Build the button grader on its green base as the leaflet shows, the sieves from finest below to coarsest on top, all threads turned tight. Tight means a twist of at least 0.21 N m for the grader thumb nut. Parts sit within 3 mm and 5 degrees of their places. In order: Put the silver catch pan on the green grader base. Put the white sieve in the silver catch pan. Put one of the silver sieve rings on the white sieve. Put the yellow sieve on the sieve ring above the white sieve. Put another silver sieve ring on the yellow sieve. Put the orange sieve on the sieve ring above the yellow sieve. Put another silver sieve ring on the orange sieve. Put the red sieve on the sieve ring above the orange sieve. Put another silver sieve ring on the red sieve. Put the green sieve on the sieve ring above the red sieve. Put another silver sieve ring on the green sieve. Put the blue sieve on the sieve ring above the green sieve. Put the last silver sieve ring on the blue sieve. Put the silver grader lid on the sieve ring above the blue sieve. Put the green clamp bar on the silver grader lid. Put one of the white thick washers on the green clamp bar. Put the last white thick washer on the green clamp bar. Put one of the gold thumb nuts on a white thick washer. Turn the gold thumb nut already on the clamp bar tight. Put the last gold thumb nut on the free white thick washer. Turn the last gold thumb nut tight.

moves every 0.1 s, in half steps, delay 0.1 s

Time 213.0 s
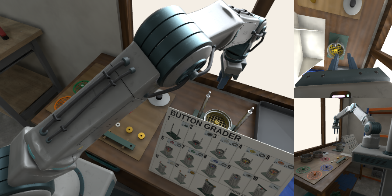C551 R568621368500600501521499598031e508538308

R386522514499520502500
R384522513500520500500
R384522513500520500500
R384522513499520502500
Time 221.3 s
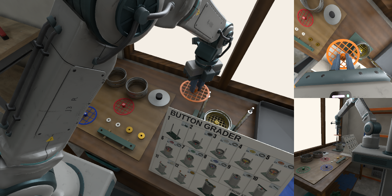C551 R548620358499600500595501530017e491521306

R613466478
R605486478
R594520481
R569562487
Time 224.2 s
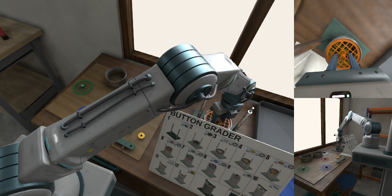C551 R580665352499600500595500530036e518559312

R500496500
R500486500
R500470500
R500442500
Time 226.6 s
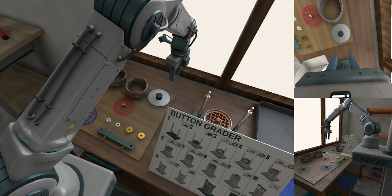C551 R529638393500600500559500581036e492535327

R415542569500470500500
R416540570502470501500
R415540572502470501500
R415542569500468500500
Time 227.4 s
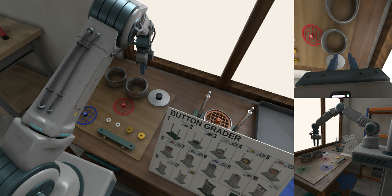C551 R495655421500600500520500598033e481550347

R479534518
R494516506
hold
R500500500
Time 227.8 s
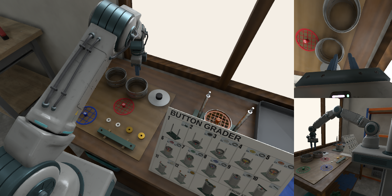C551 R489662425500600500513500599033e479556352

hold
hold
R501508498
R501520498
R501538498
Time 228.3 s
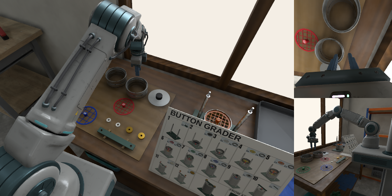C551 R489663425500600500513500599033e479556352

R500550500
R500554500
R500550500
R500538500502498501500
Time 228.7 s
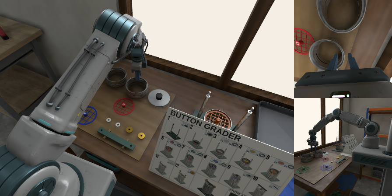C551 R489673425500600500513500599033e480562354

R500526500
R500514500500500500500
hold
hold
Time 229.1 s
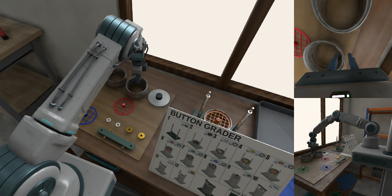C551 R489678425500600500513500599033e480566355

hold
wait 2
R500500500500500500467
hold
hold
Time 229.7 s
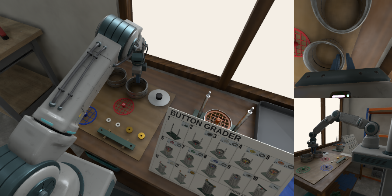C551 R489677425500600500513500599008e480566356

hold
R501492498
R501480498
R508458495
R517436487
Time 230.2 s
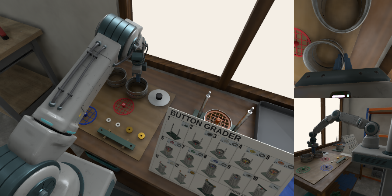C551 R489676425500600500513500599008e480565355

R535420477
R554416465
R567420457
R570422452
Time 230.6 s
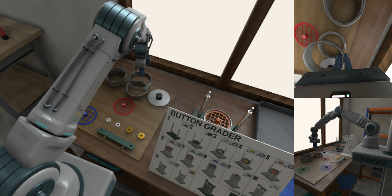C551 R496662421500600500513500599008e483555349

R572422453
R572422453
R574424452
R576428450
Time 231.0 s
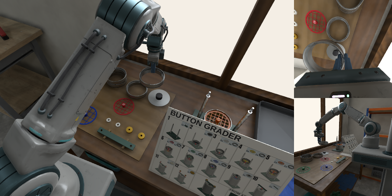C551 R510646412500600500513500599008e489544338

R578434447
R580438446
R583442446
R586446445
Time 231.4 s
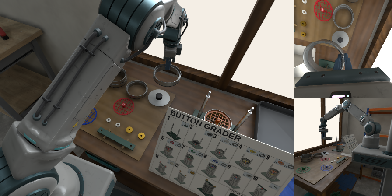C551 R526632402500600500513500599008e494538328

R587450443
R589454440
R589460440
R592464439
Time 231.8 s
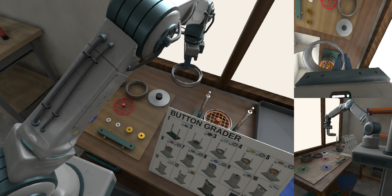C551 R544622390500600500513500599008e499536320

R592468439
R592468439
R592470439
R593474438
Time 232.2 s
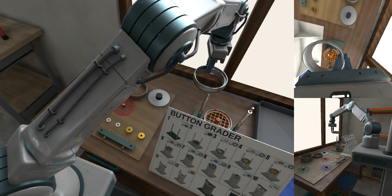C551 R563615378500600500513500599008e505539314

R583502446
R563546459
R538586477
R516606489
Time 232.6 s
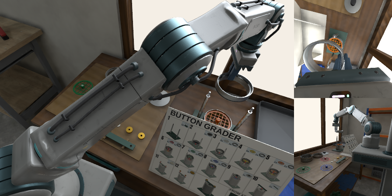C551 R579615368500600500513500599008e513547311

R503612495
R498614499
R499610502
R499602502
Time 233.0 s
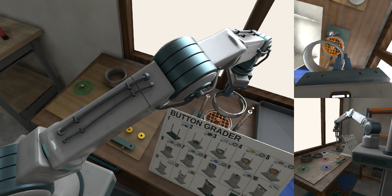C551 R582638366500600500513500599008e517555312

R500582500
R498556499
R500528500
R500510500
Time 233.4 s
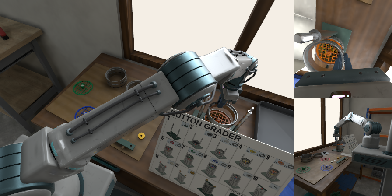C551 R582655366500600500513500599008e520564313

hold
hold
hold
R500508500
R500520500
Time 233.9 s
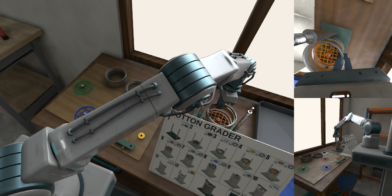C551 R582656366500600500513500599008e520564313

R500528500
R500528500
R500522500
R500518500
